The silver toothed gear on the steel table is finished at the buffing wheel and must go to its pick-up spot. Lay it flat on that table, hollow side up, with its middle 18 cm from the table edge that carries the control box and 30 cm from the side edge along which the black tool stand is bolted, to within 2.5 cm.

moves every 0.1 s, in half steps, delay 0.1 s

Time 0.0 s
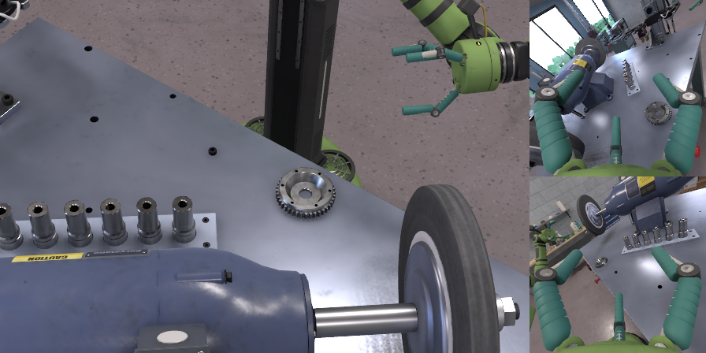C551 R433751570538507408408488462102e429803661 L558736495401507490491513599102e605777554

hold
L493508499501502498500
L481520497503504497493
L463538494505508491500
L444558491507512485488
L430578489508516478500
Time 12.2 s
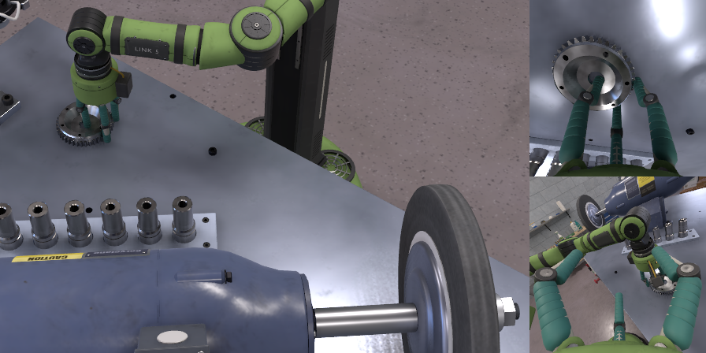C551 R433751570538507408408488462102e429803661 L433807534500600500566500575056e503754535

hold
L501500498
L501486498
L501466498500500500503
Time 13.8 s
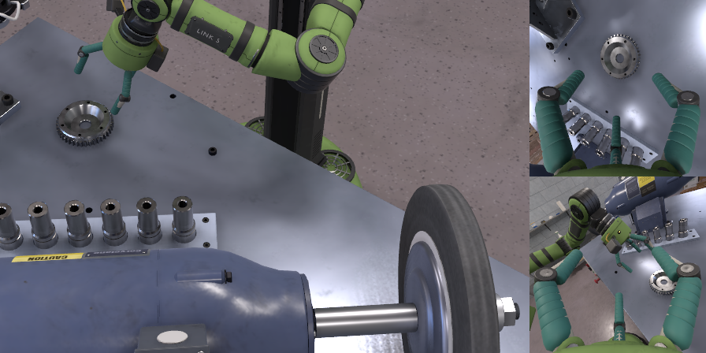C551 R433751570538507408408488462102e429803661 L438779531455589502559528576102e529753520

hold
hold
hold
hold
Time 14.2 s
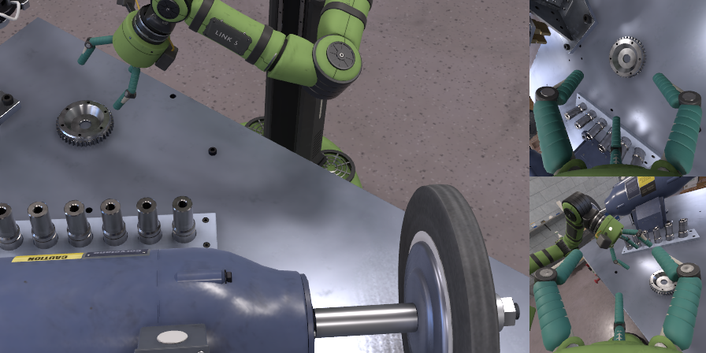C551 R433751570538507408408488462102e429803661 L439776531446584503556533576102e534755519

L500500500
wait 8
L500502500
hold
hold
hold
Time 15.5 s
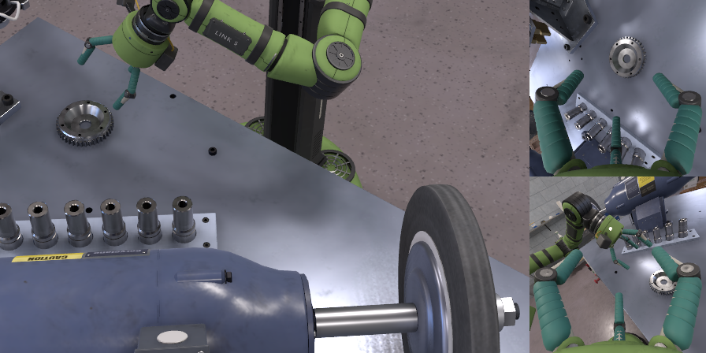C551 R433751570538507408408488462102e429803661 L439776531446584503556533576102e534755519

hold
hold
hold
hold
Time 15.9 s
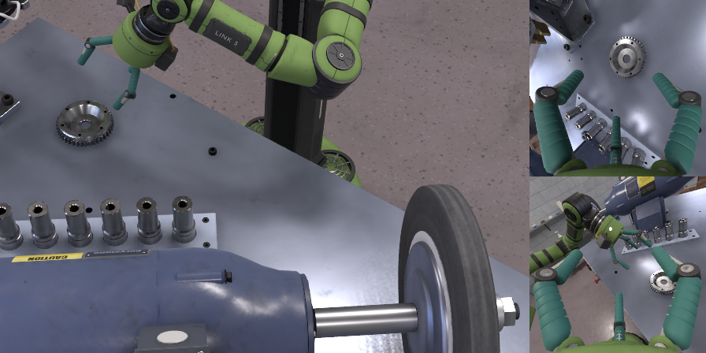C551 R433751570538507408408488462102e429803661 L439776531446584503556533576102e534755519

done
